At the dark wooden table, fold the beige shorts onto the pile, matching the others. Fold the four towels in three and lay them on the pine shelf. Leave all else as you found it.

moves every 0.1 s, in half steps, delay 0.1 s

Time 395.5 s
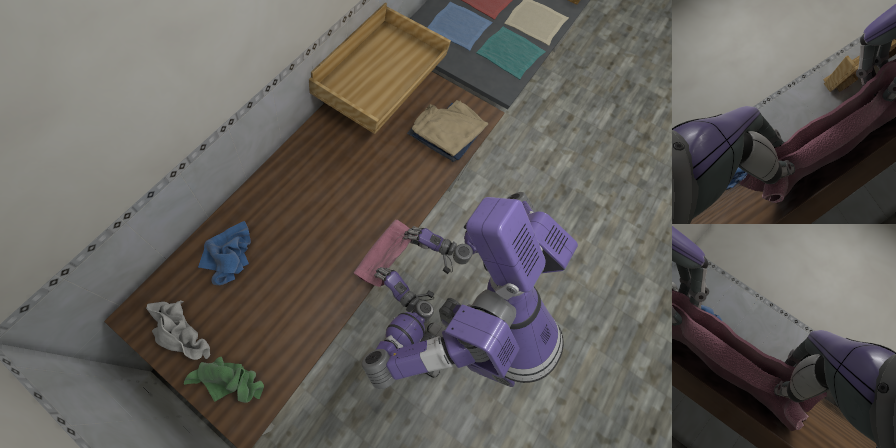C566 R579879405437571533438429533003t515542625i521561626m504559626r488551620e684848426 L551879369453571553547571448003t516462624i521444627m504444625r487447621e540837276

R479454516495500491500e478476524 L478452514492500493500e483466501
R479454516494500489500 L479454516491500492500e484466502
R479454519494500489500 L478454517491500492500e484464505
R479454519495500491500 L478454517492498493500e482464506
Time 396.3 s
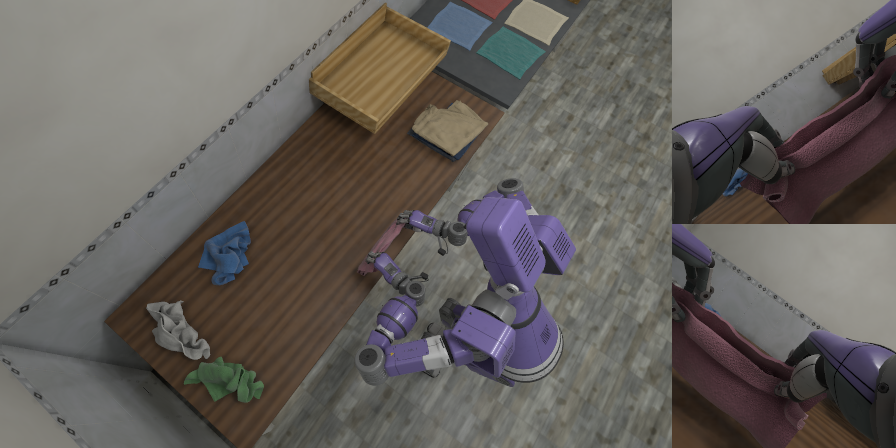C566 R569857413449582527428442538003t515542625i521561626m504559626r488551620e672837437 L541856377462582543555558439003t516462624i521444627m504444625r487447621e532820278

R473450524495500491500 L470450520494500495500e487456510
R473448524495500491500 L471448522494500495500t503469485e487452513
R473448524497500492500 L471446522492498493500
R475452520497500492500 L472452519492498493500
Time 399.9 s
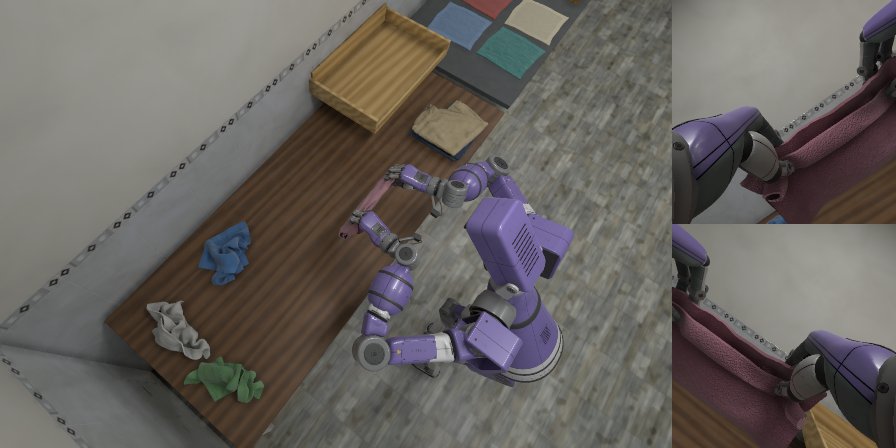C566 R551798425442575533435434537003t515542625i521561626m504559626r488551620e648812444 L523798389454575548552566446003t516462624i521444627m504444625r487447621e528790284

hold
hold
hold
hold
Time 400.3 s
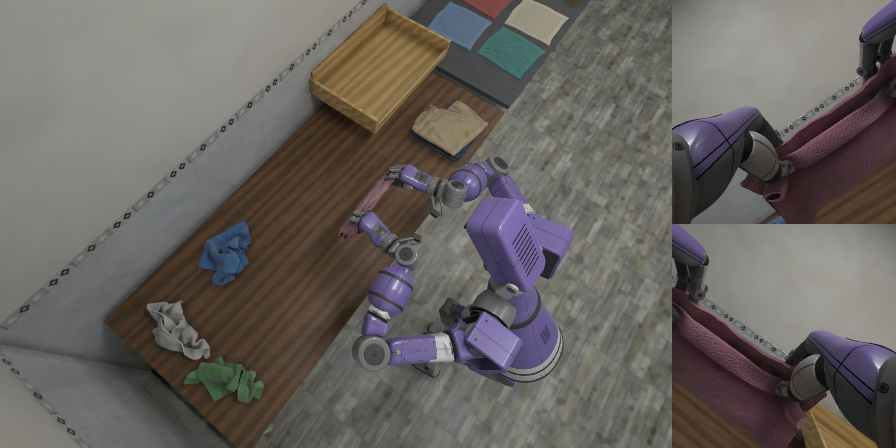C566 R551798425442575533435433537003t515542625i521561626m504559626r488551620e648812444 L523798389454574548552567446003t516462624i521444627m504444625r487447621e528791284

hold
B501499500
B502496500
B503493500
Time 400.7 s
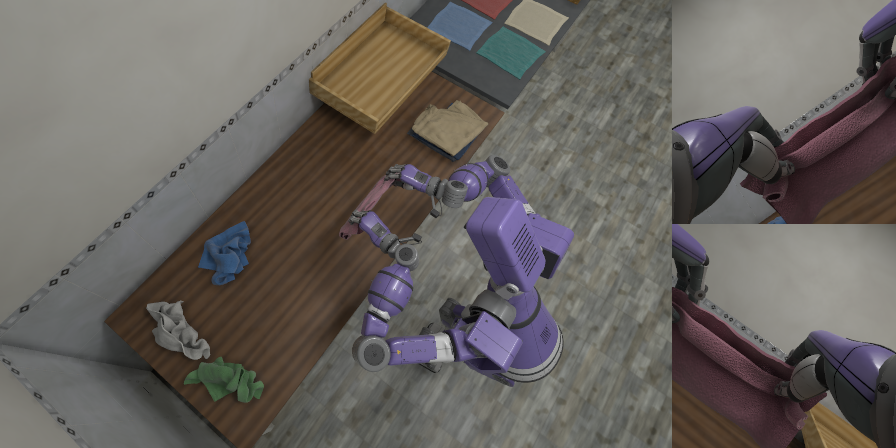C566 R551798426442575533435433537003t515542625i521561626m504559626r488551620e648812445 L523798390454574548552567446003t516462624i521444627m504444625r487447621e528791284

B504491500
B504489500
B505486499
B507484499
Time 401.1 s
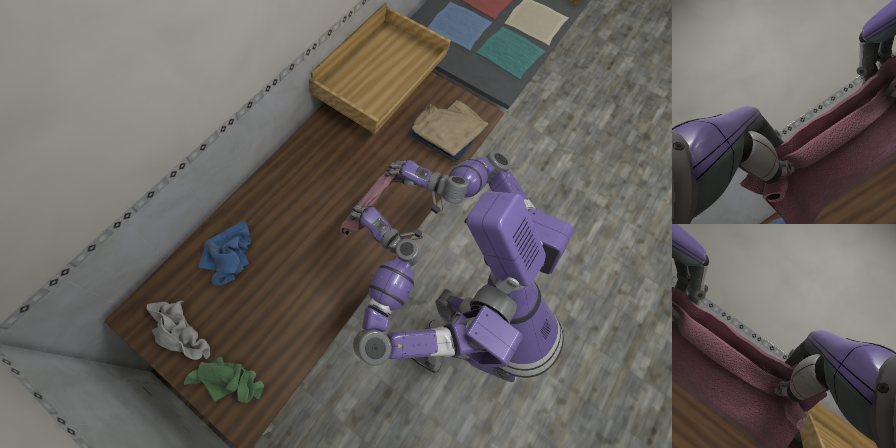C566 R553798430442575533435433537003t515542625i521561626m504559626r488551620e649812448 L524798394454574548552567446003t516462624i521444627m504444625r487447621e529791288

B508482500
B508480500
B509478499
B510476499
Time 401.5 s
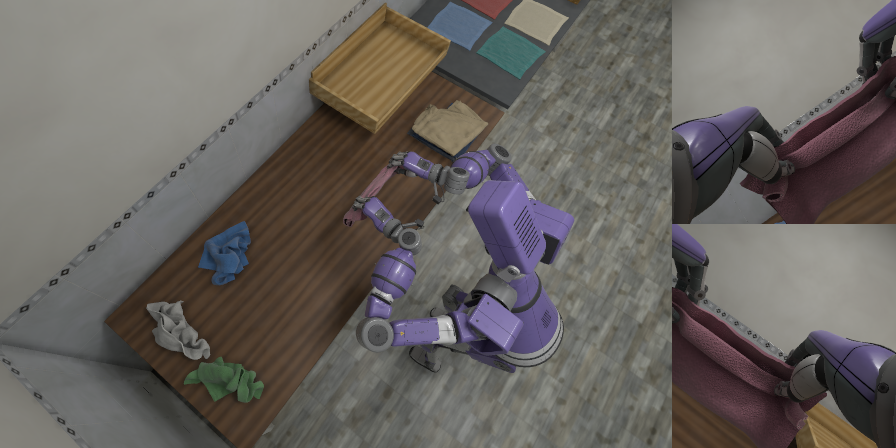C566 R556798440442575533435433537003t515542625i521561626m504559626r488551620e652812459 L527798404454574548551567446003t516462624i521444627m504444625r487447621e532791299

B511474499
B511472500
B512470500
B513469499
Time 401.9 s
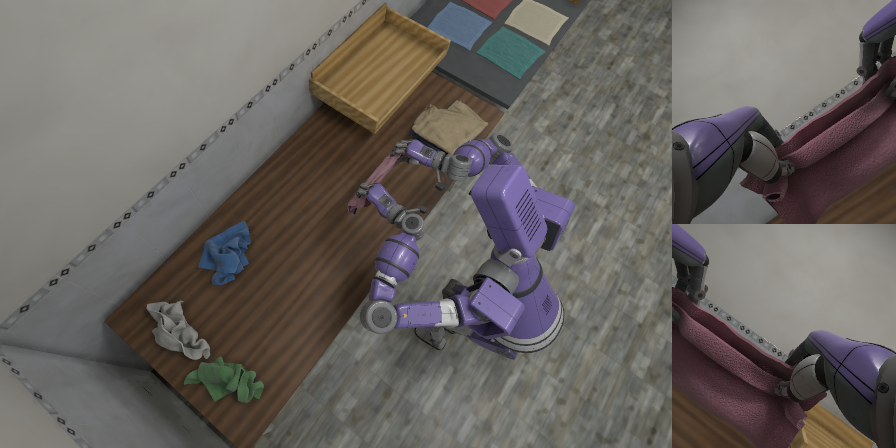C566 R559798453442575533435433537003t515542625i521561626m504559626r488551620e656812472 L531798417454574548551567446003t516462624i521444627m504444625r487447621e536791312

B514467499
B514466499
B514465499
B515463499
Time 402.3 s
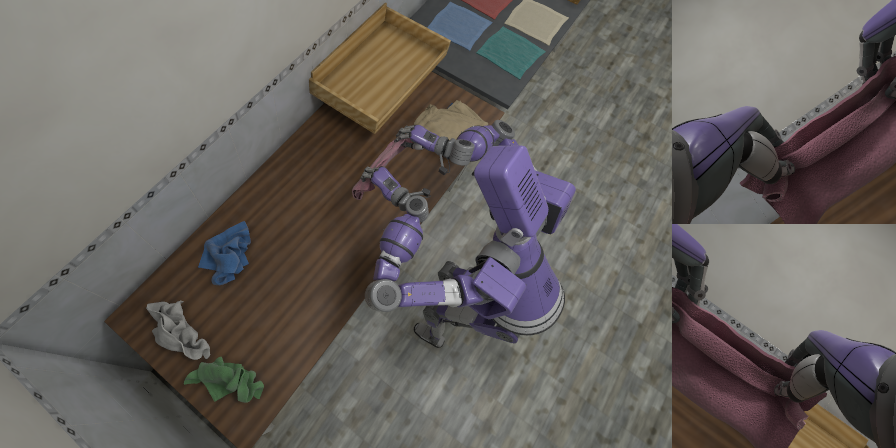C566 R563798467443575534435433538003t515542625i521561626m504559626r488551620e659812484 L535798431454575548551567446003t516462624i521444627m504444625r487447621e539791323

B515462499
B515462499
B516461499
B516461499
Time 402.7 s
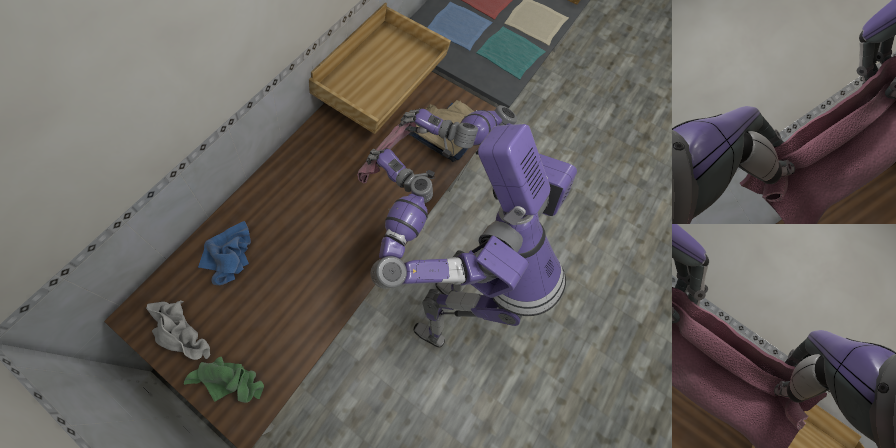C566 R569798485443575534436433538003t515542625i521561626m504559626r488551620e665812501 L540798449454574548551567446003t516462624i521444627m504444625r487447621e544791341

B516461499
B516461499
B516460499
B517460499
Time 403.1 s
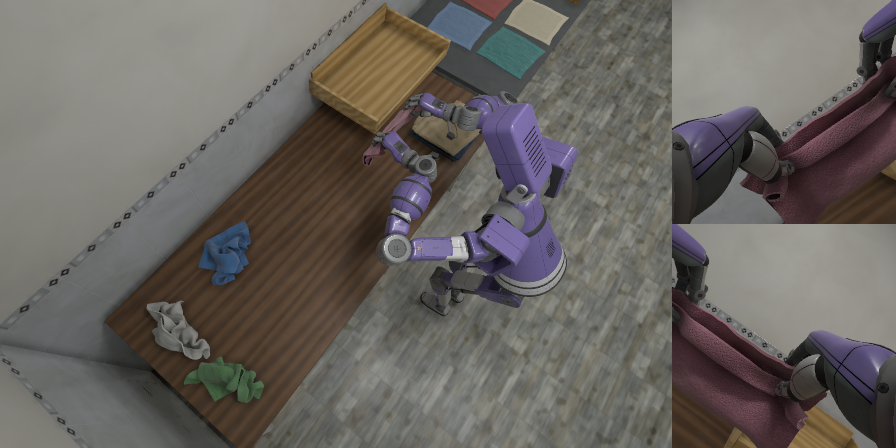C566 R574798503443575534436433538003t515542625i521561626m504559626r488551620e670812519 L545798467454574549551567446003t516462624i521444627m504444625r487447621e549791359

B516461499
B516461499
B515462499
B515463499
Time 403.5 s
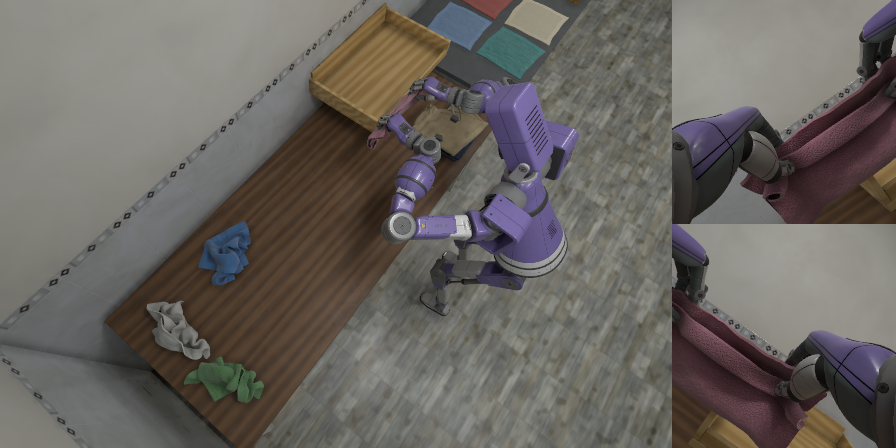C566 R580798524443575534436433538003t515542625i521561626m504559626r488551620e677812541 L552798488454575549551567445003t516462624i521444627m504444625r487447621e555791382

B515463499
B514465499
B514466499
B514467499
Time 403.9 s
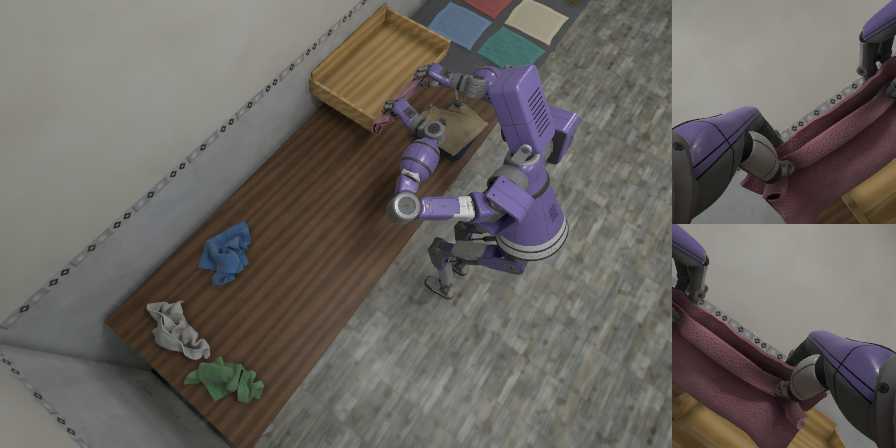C566 R586798541443575534436433538003t515542625i521561626m504559626r488551620e682812558 L557798505455574549551567445003t516462624i521444627m504444625r487447621e560791399

B513470499
B512471500
B511472500
B510474499
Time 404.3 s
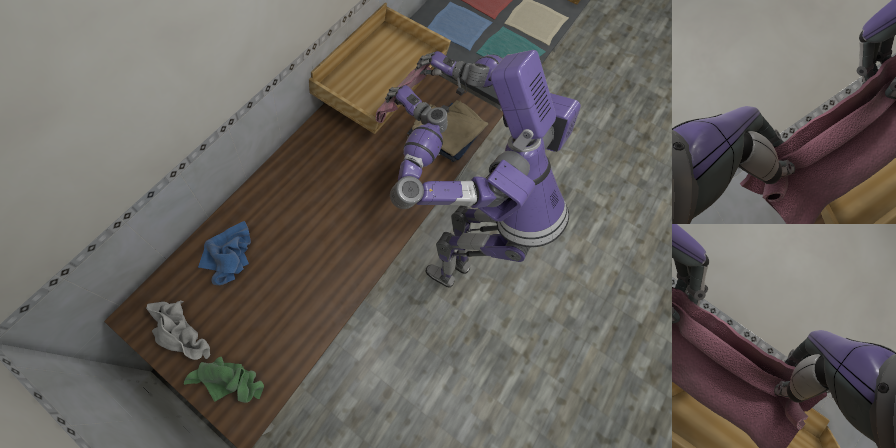C566 R590798554443575534436433538003t515542625i521561626m504559626r488551620e686812571 L561798519455574549551567445003t516462624i521444627m504444625r487447621e564791413

B510476499
B510478499
B508481500
B507482500
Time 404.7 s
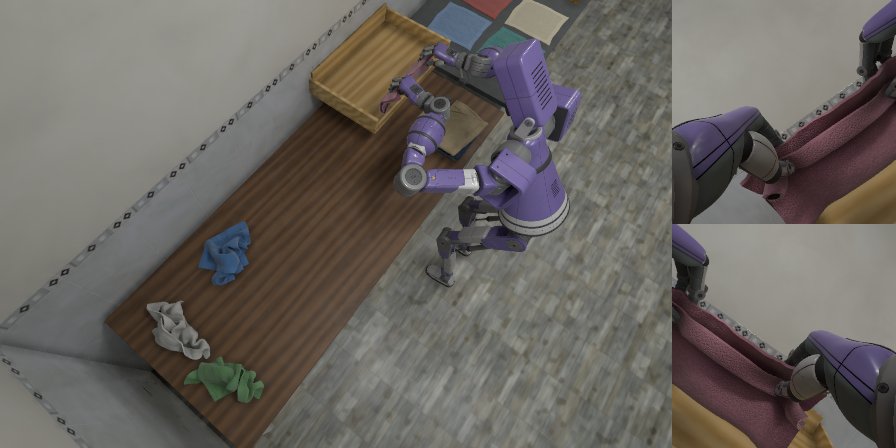C566 R593798565443575534436433539003t515542625i521561626m504559626r488551620e690812581 L564798529455575549550567445003t516462624i521444627m504444625r487447621e566791423

B506484500
B505487499
B505489499
B504491500
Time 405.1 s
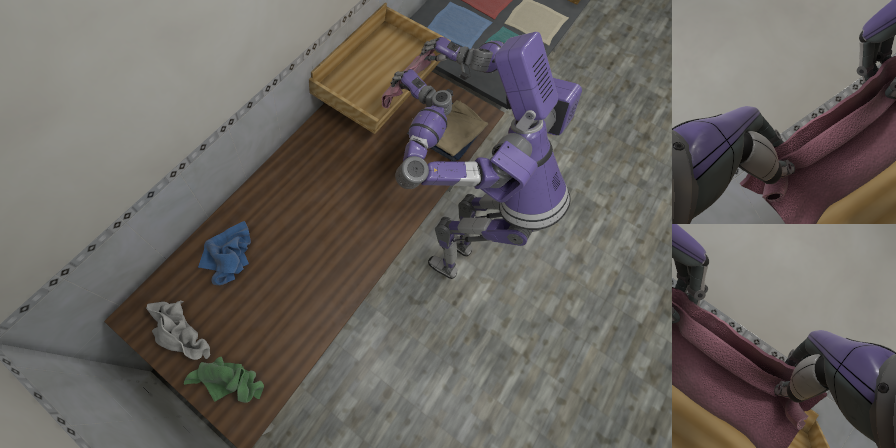C566 R595798571443575535436433539003t515542625i521561626m504559626r488551620e692812588 L566798536455574549550567445003t516462624i521444627m504444625r487447621e568791430

B502494500
B501497500
hold
hold
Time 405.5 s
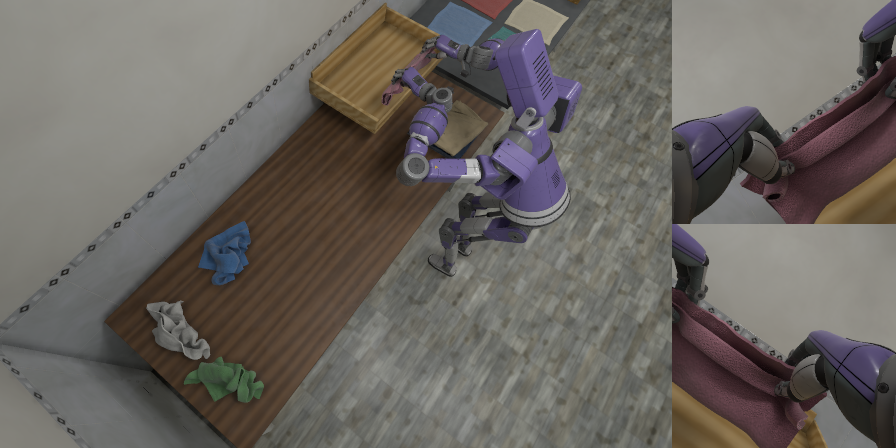C566 R596798573443575535436433539003t515542625i521561626m504559626r488551620e692812590 L567798537455574549550567445003t516462624i521444627m504444625r487447621e569791432

hold
hold
hold
R500500500 L500500500
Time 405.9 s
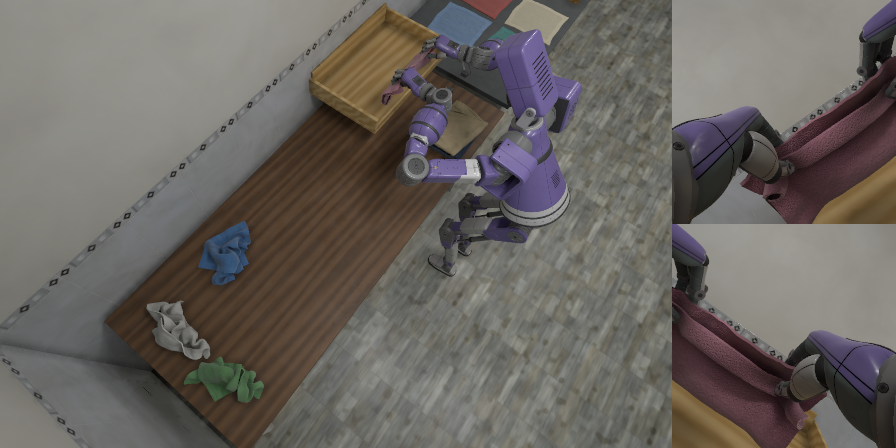C566 R596798573443575535436433539003t515542625i521561626m504559626r488551620e692812589 L566798537455574549550567445003t516462624i521444627m504444625r487447621e569791432

hold
hold
hold
hold
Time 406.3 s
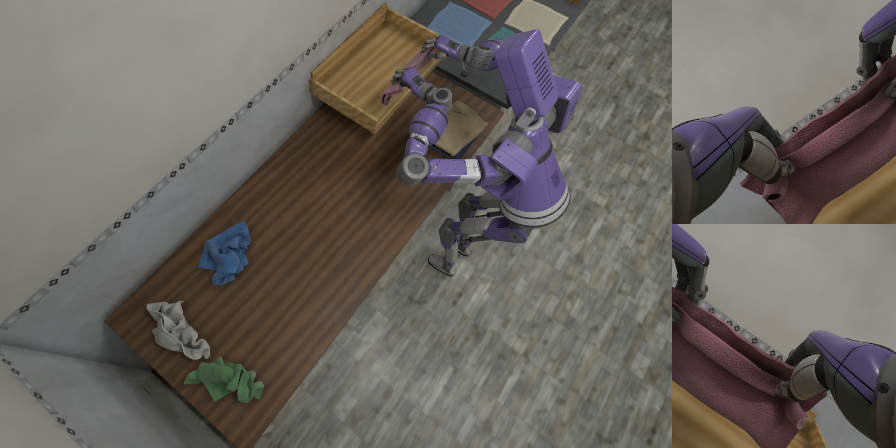C566 R595798573443575535436433539003t515542625i521561626m504559626r488551620e692812589 L566798537455574549550567445003t516462624i521444627m504444625r487447621e569791432

hold
hold
hold
hold
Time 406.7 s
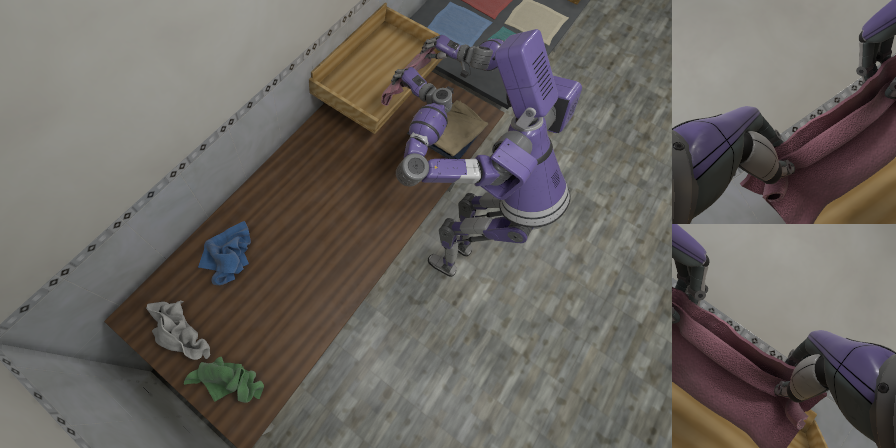C566 R595798573443575535436433539003t515542625i521561626m504559626r488551620e692812589 L566798537455574549550567445003t516462624i521444627m504444625r487447621e569791432

R475506520501498502500 L475506517501498502500
R449512539503496503500 L449512536503496503500
R437516546501496504500 L437516546503496503500
R438514545502496506500 L437514543504494505500e497512525
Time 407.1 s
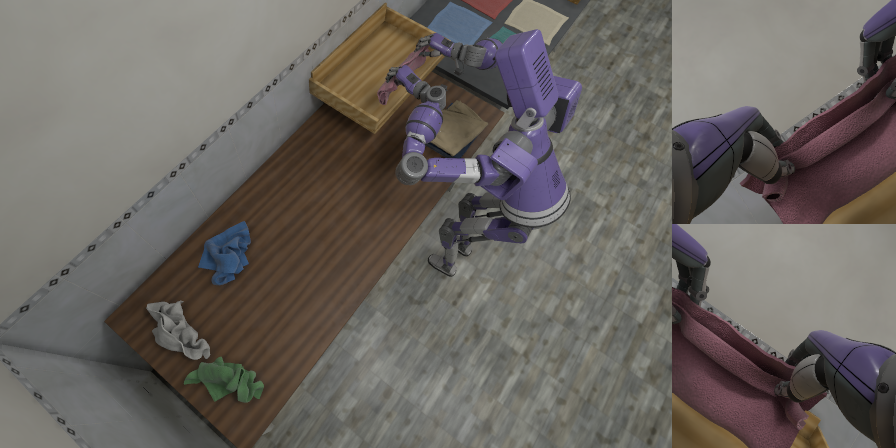C566 R588800578441574534436432537003t515542625i521561626m504559626r488551620e691813589 L559800543453573549551568447003t516462624i521444627m504444625r487447621e569792434

R440514543504496505500 L442512542505494503500e499508527
R441512545504496505500 L442510542505496503500e500510531
R440512546502496506500 L440514543504496505500e501514536
R438516548502496506500 L440516543504494505500e502514537
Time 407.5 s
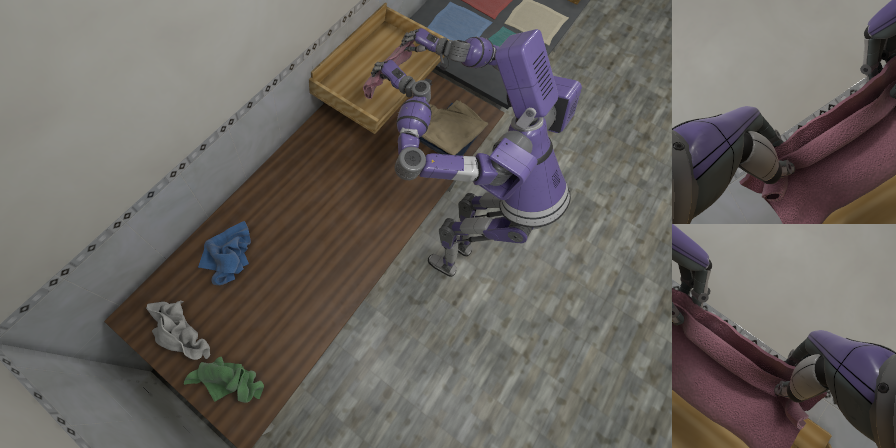C566 R575803588438571534437430534003t515542625i521561626m504559626r488551620e686816587 L546802552450571549551570450003t516462624i521444627m504444625r487447621e568795441

R437514546502496506500 L440512543504494505500
R438516545502496506500 L440514543504494505500
R440514546502496506500e462496487 L437514543505494503500
R441514545504496505500e460490486 L440512541505496503500
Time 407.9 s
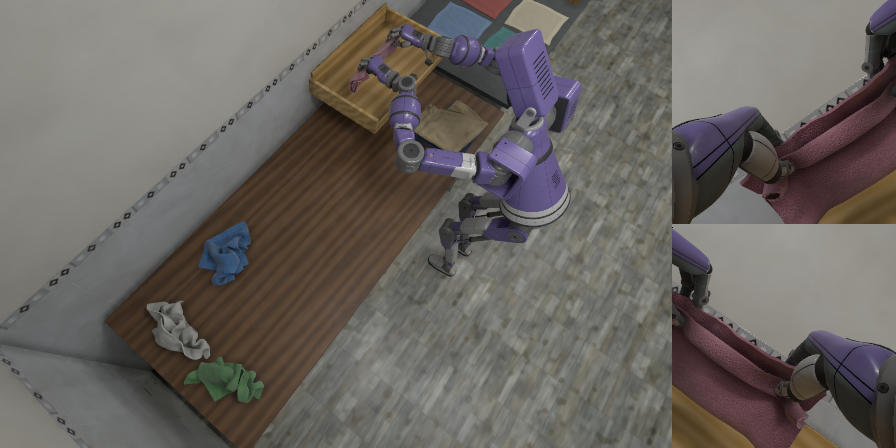C566 R559806599434568532439427530003t515542624i521562626m504559626r488551620e677816584 L531806563445568549551573455003t516462624i521444627m504444625r487447621e569799452

R448514537 L449516536
R456516531501500504500 L456518531503498503500
R460520527501500504500 L457520527504498505500
R460518527503500503500 L459518526e509510534
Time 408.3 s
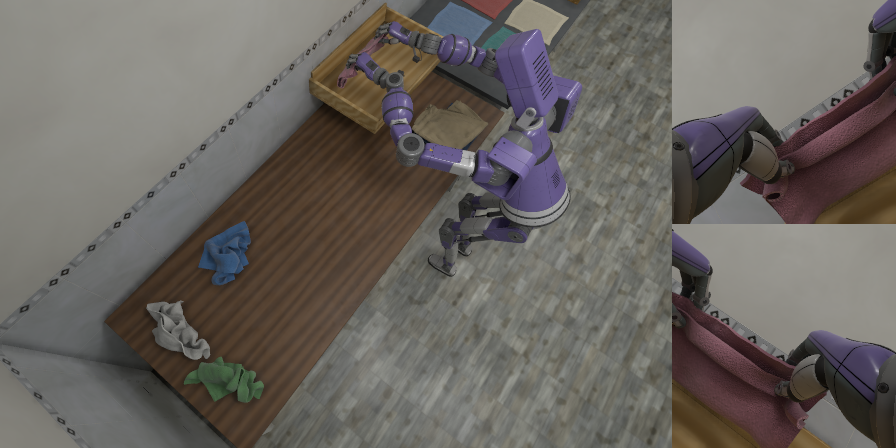C566 R549810606432566532440425529003t515542624i521562626m504559626r488551620e669815580 L521810570443566549550575457003t515462624i521444627m504443625r487447621e571802461

R459518528503502503500 L460518527503500503500e512506537
R459518528501502504500 L460516527503500503500e514508540
R460518527501500504500 L460516527503500503500e518510545
R460520527503500503500 L460518527503500503500e522512549
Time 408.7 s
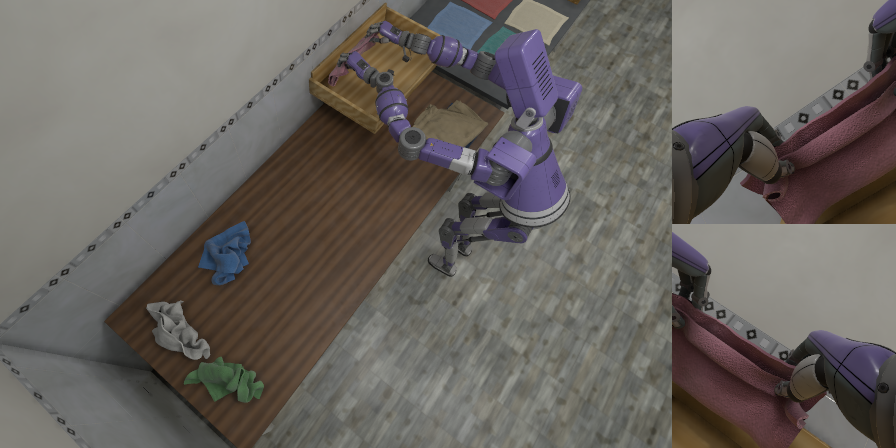C566 R540814612431564533442424528003t515542624i521562626m504559626r488551620e660814574 L512814576442565550549576458003t515462624i521444627m504443625r487447621e575803470

R460518527503500503500 L460518527503500503500e528512554
R461526521 L462520526503500503500e535512562
R467524514 L465514523504500502500e541506567
R487504513501502502500e447462440 L471504518505498503500e552500574
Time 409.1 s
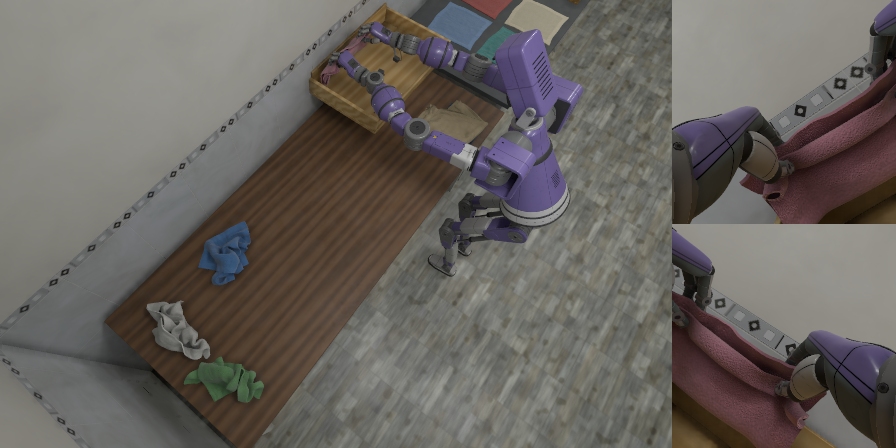C566 R532819616430563533443423527003t515542624i521562626m504559627r488551620e646806562 L503818582442563551547578459003t515462624i520444627m504443625r487447621e582805483

R500486513e474478467 L482506512503498503500e562494576
Re492492491 L495510504e541494547
R503502503 Le514498514
L496500495500498500500
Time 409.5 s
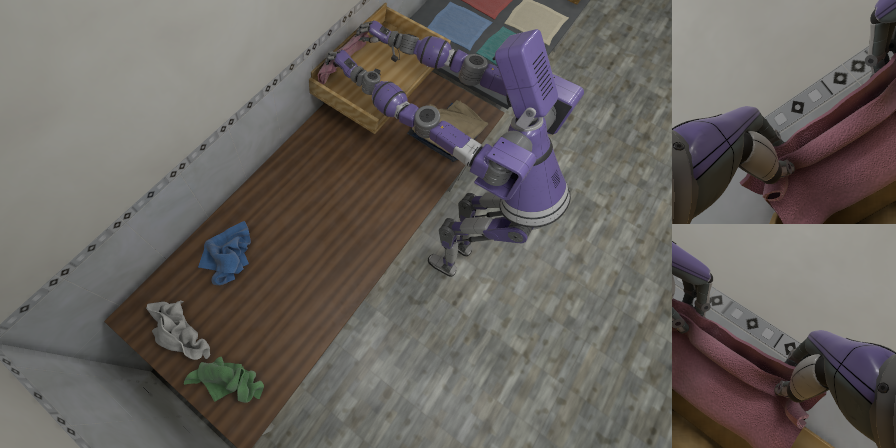C566 R532817618430562534444422527003t515542624i521562626m504559627r488551620e643803558 L501819584441562552546579460003t515462624i520443627m504443625r487447621e591804494

hold
hold
hold
hold
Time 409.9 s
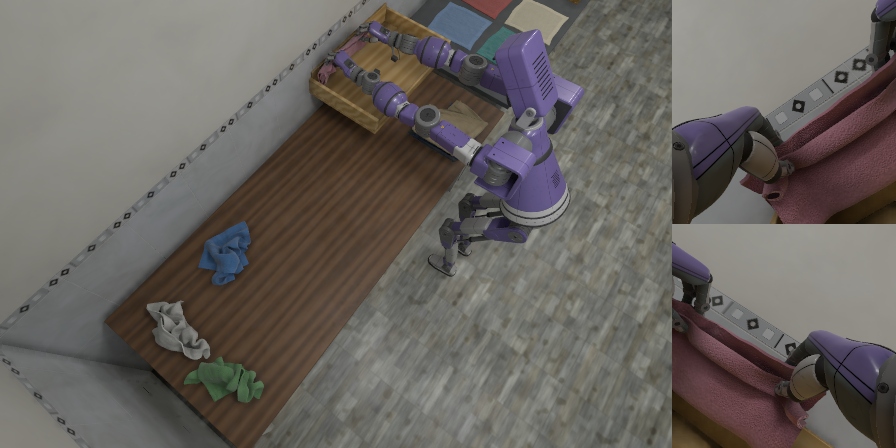C566 R532818618430563534444422527003t515542624i521562626m504559627r488551620e643803558 L501819583441562552547579460003t515462624i521443627m504443625r487447621e591804494

hold
hold
hold
hold
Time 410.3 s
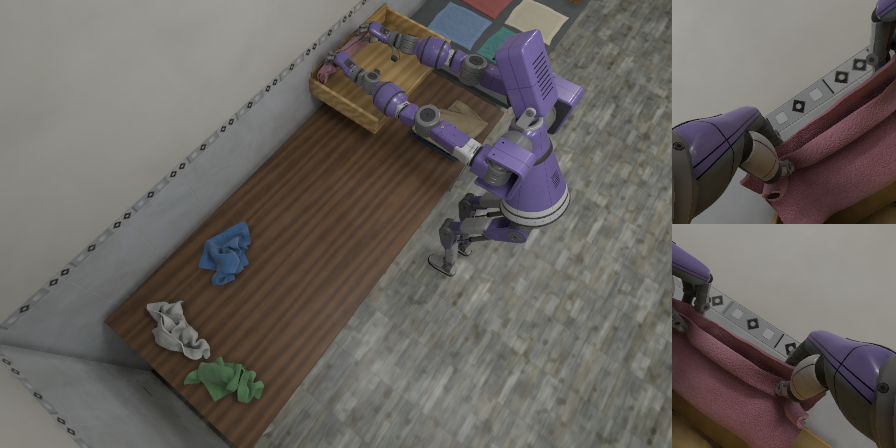C566 R532818618430563534444422527003t515542624i521562626m504559627r488551620e643803558 L501819583441562552547579460003t515462624i521444627m504443625r487447621e591804494

hold
hold
hold
hold
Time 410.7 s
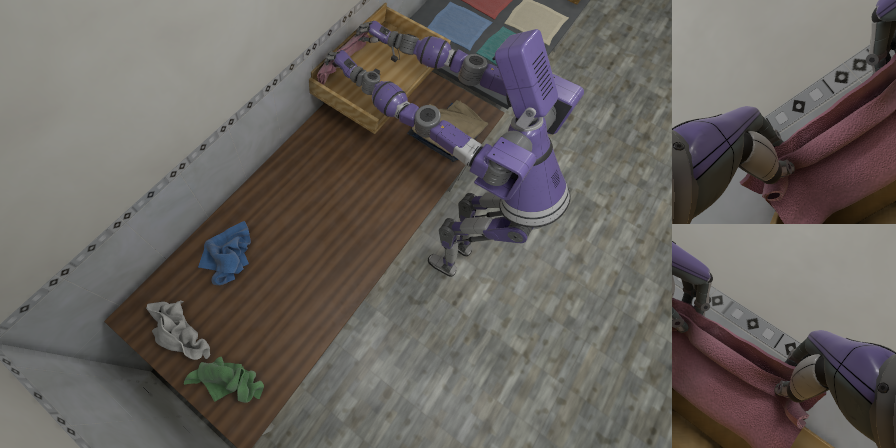C566 R532818618430563534444422527003t515542624i521562626m504559627r488551620e643803558 L501819583441562552547579460003t515462624i521444627m504443625r487447621e591804494

hold
hold
hold
hold
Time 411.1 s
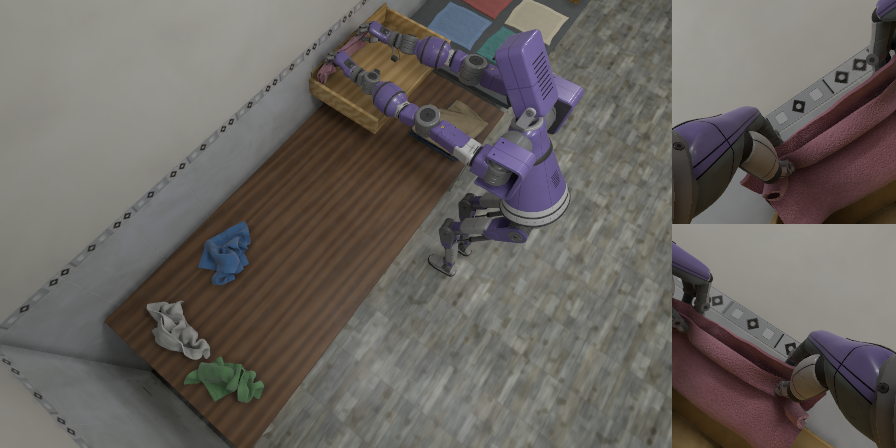C566 R532818618430563534444422527003t515542624i521562626m504559627r488551620e643803558 L501819583441562552547579460003t515462624i521444627m504443625r487447621e591804494

hold
hold
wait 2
R499512496501498504500e503514503 L502510496501500502500
R502520499503500507500e507526505 L505520493504500505500
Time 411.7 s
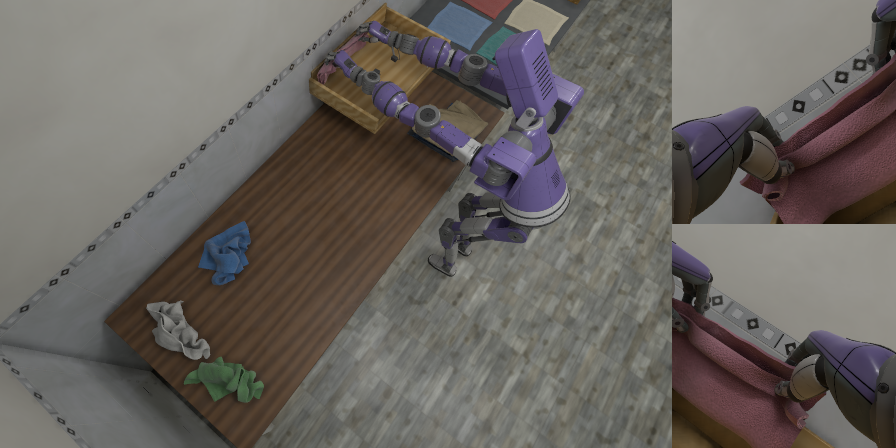C566 R532819617429562534444421527003t515543624i521562626m504559627r488551620e643804558 L501819583440561552546579460003t515462624i521443627m504443625r487447621e589805492

R501524502503502507500e503526500 L505524491504500505500
R503524503503500507500e498520494 L508520491504500505500e479534468
R504524499503500507500e498518494 L508520491505500506500e488534476
R504526499e503526497 L508520491e491528479
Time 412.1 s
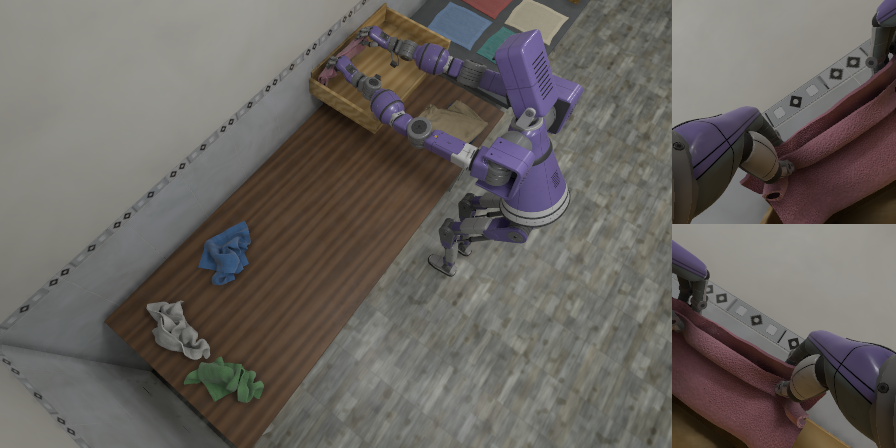C566 R532823618426557536448418525003t515543624i521562626m504559627r488551620e643808558 L503824582439558553544581462003t516462624i521443627m504443625r487447621e585810485

R507520497e523548515 L510518490500500500500
R513522494496500495500e537562527 L513522487496500495500
R518518491497500493500e540552530 L516520485493500495500
R519520485495500491500 L516522485493500495500
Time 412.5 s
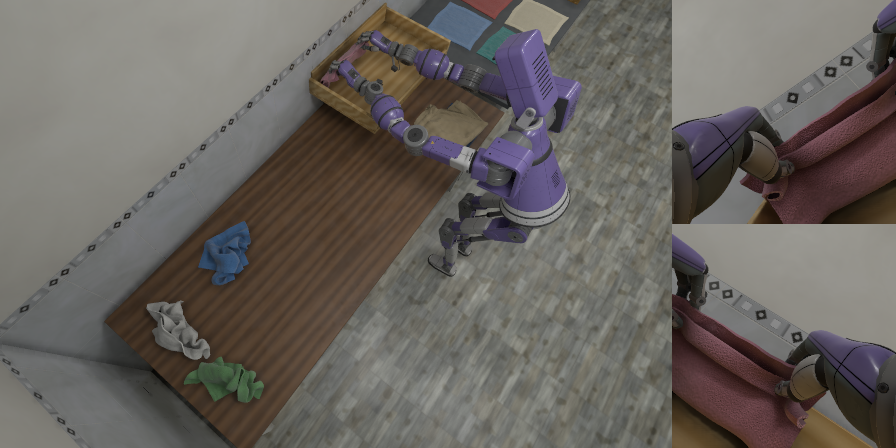C566 R534828616427559535447419526003t515543624i521562626m504559627r488551620e647817561 L506828580439559553544581461003t516462624i521443627m504443625r487447621e582815480

R517518486495500494500 L514520486494500492500
R517522486494500492500 L514520486494498492500
R517522486495500491500 L514520486494498492500
R517522486495500491500 L516520485494500492500
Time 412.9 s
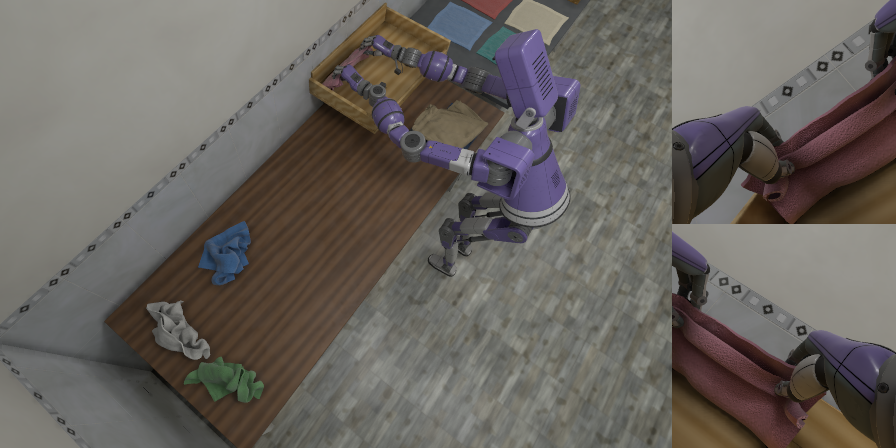C566 R538833613431564534443423528003t515543624i521562626m504559627r488551620e654825565 L509833577442564550549577458003t516462624i521444627m504443625r487447621e579816474

R517522486495500491500 L515520483492500493500
R517522486495500491500 L513522484492500493500
R517518486495500491500 L514520486494500492500
R519518485494500489500 L516518485492500491500
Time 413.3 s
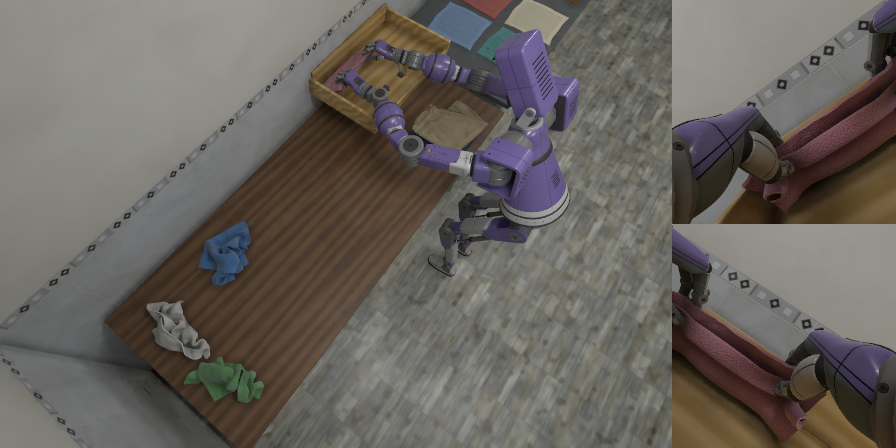C566 R542838610436570532437428531003t515542624i521562626m504559626r488551620e660829568 L514838573446570547553571454003t516462624i521444627m504444625r487447621e576817468

R519518485493498488500 L517516483491500489500
R519518485493498488500 L517516483490500490500
R520518484494500487500 L516516485490500490500
R520518484494500487500 L516516485491498489500
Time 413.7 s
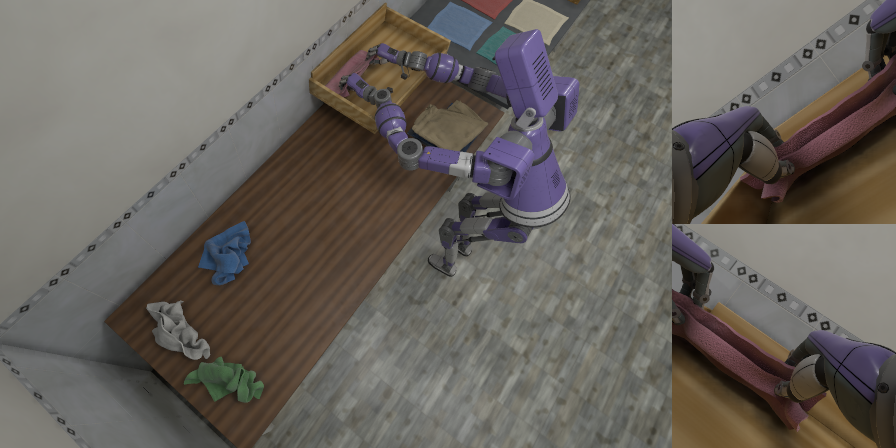C566 R546841607441575529432434533003t515542624i521561626m504559626r488551620e663829571 L518841570451576543557565450003t516462624i521444627m504444625r487447621e575816465

R519518485493500488500 L517514483491498489500
R517518486493500488500 L516514485491500492500e493486488
R512512490 L508510491
hold
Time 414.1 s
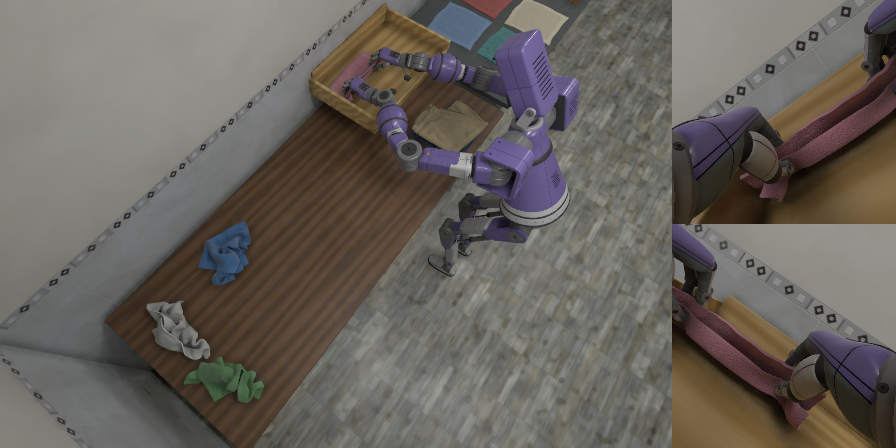C566 R549844604447581526427441535003t515542625i521561626m504559626r488550620e666830572 L521844567456581538561558446003t516462624i521444627m504444625r487447621e573814462

L499502498499500498500
hold
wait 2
R500502500499500498500 Lt503470486
Rt502519491i499488495m500495497r500506501 L497498500t502481491i500513494m500501498r500496500
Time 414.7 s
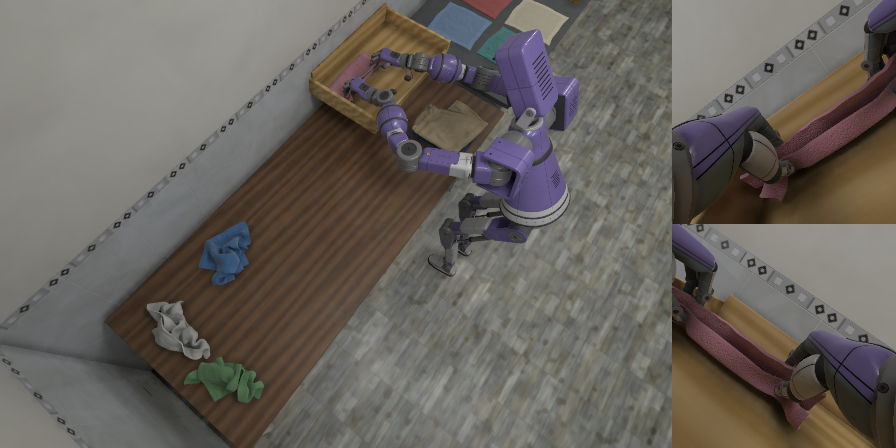C566 R550844603447581526427441535003t515542625i521561626m504559626r488550620e667830573 L522845567457582538561557446003t516462624i521444627m504444625r487447621e573814461

R500502500t500494499i500503499m500508499r500512502 Lt500503499i500494499m500489500r500485501
Rt500477500i500514499m500515499r500523502 L497498500t499519501i500481499m500485501r500480501
Rt500474500i500516500r500519501 Lt499522501i499481499m500485501r501485500
Rt499478500m500512500 Lt499519500i500484498m500488500r500490500
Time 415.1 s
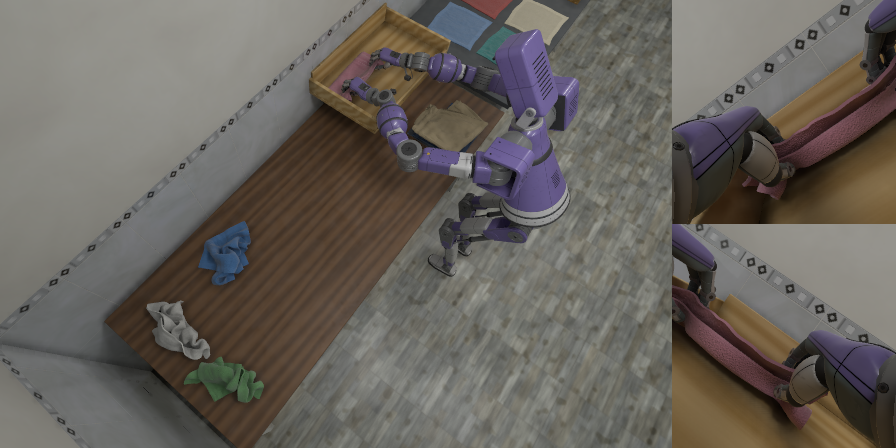C566 R550845604448581525427442536015t516535624i521565625m504565625r488563622e667830573 L521845567456582537562557446016t516467624i521437626m504435625r487434622e573814462

Rt499492499i500504500m500506500r500506499 Lt500507499i500494499m500494500r500494500
Rt500499500m500503500 Lt500501500i500499500
Rt500502500r500502500
hold
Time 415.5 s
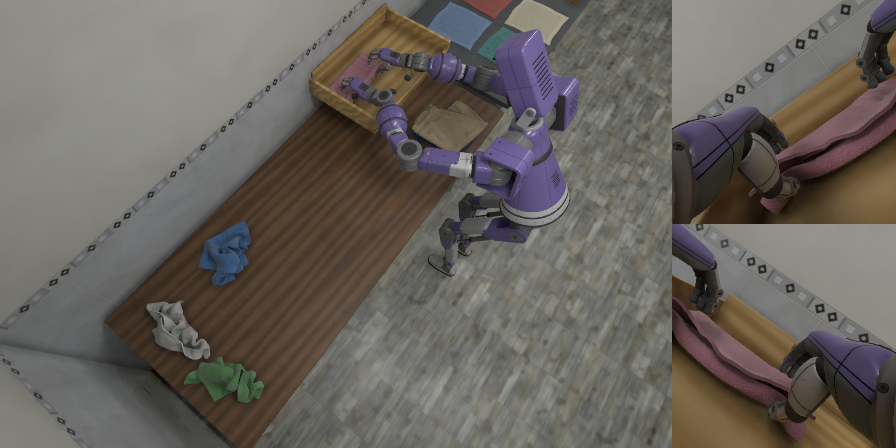C566 R550845604448582525427442536045t515517624i521577625m504577625r488577622e667830573 L521844567456582537562557446045t515484624i521423625m504424625r487423622e573814462

Lt500499500
R498498501 L498498501
hold
hold
hold
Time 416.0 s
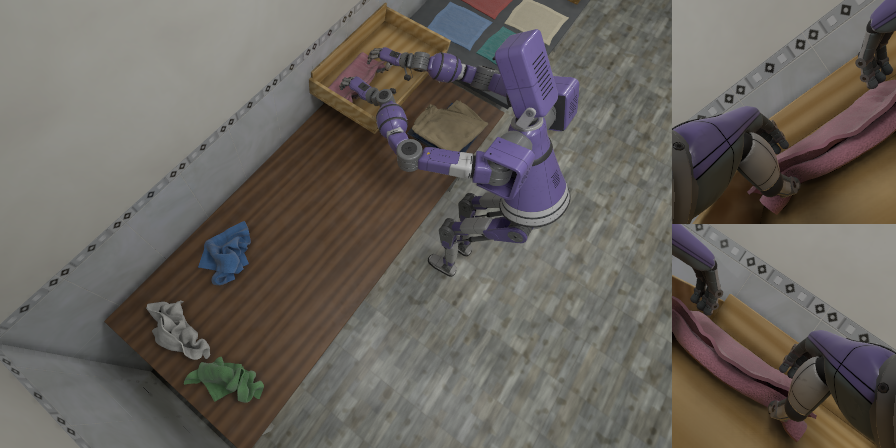C566 R550844604448582525427442536044t515517624i521577625m504577625r488577622e666830573 L521844567456582537562557446044t515483624i521424625m504424625r487423622e573813462

R498498501 L498498501
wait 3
R498498501
hold
R499500498
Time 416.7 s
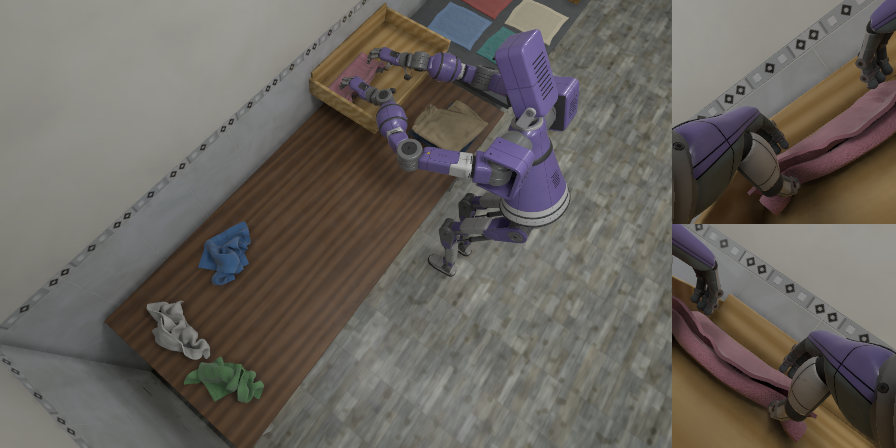C566 R549844604448582525427442536044t515517624i521577625m504577625r488577622e666829573 L521844567456582537562557446044t515483624i521424625m504424625r487423622e573813462

hold
R502500499
R511500494 L508498494
R518498488 L517496486
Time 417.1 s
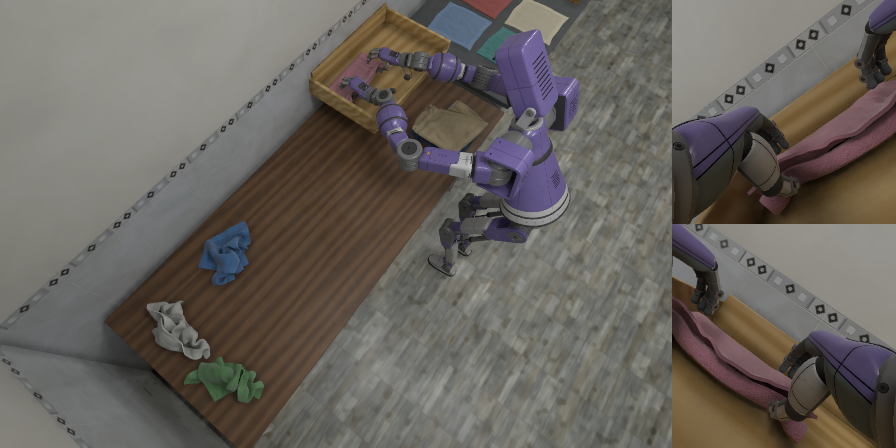C566 R549844604448582525427442536044t515517624i521577625m504577625r488577622e666829573 L521844567456582537562557446044t515483624i521424625m504424625r487423622e573813462

R520498484 L522496482
R522496482e523506510 L522498482
R523498484e524506511 L522500482
R522496482 L523498484
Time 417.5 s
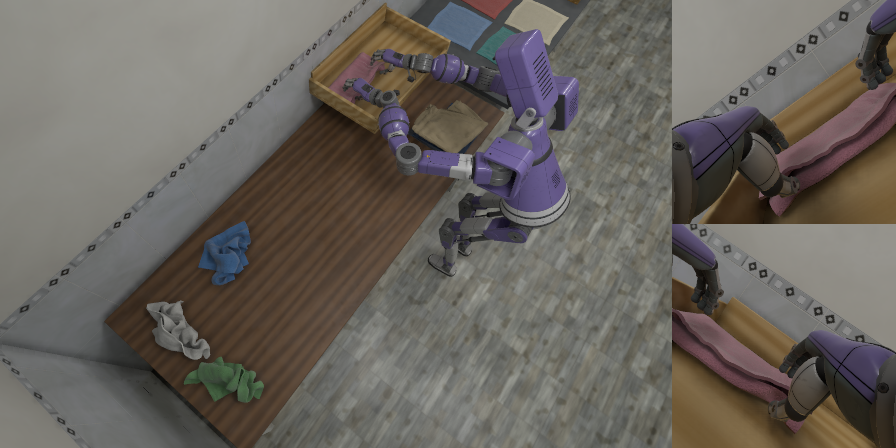C566 R554843601448581525427442536044t515517624i521577625m504577625r488577622e671832574 L525843564456582538561558446044t515483624i521424625m504424625r487423622e572814457

R525488480499500498500 L526488481499500498500
R530474476497500497500 L528474477497500497500
R534470475498500494500 L531468475496500495500
R533468474 L533468474496500495500e491476476
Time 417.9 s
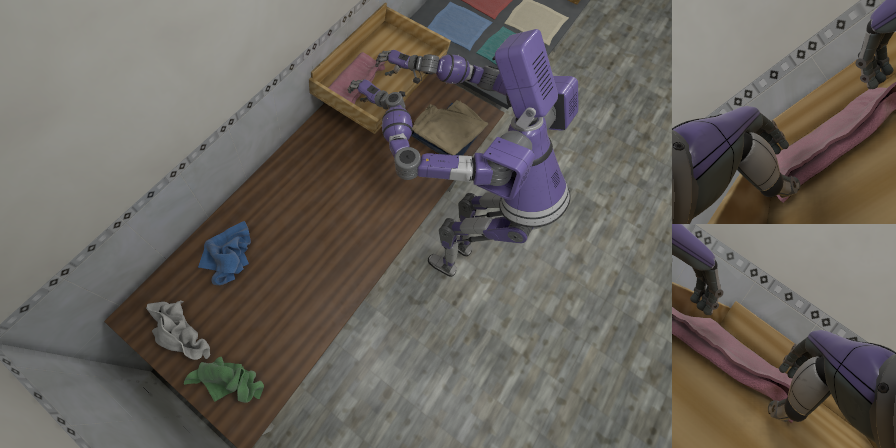C566 R559841596449582525426443536044t515517624i521577625m504577625r488577622e676833576 L531840559457582537562557446044t515483624i521424625m504424625r487423622e571813452

R531468475499500496500 L532468476497500497500e492476478
R532470476496500495500 L531470475496500495500e495480478
R541472477496498495500 L532472466496504495500e495480468
R551476477498498494500 L534474457495508497500
